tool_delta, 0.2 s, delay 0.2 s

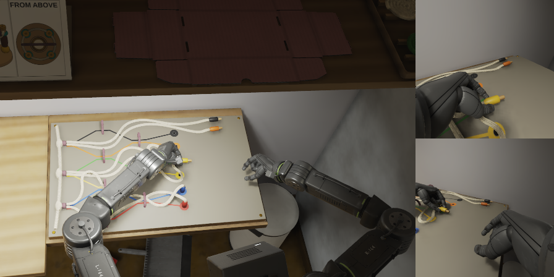R 312 1334 790, -57 82 -9, -15 0 99, 13, tips 13 22 105, 13 57 106, 6 36 62, -8 33 55, -18 33 50. L 102 1365 840, 57 82 6, 12 -1 -99, 5, tips 13 -26 105, 13 -51 105, 6 -37 57, -8 -35 51, -18 -34 46. Base. Camera 1385, 12 82 56, 99 -14 0

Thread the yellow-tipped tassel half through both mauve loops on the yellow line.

R500500500500500500501t500500500i500500500m500500500r500500500l500500500 L528499418501509500495t500494499i501505498m500500500r500500500l500500500 B500500500
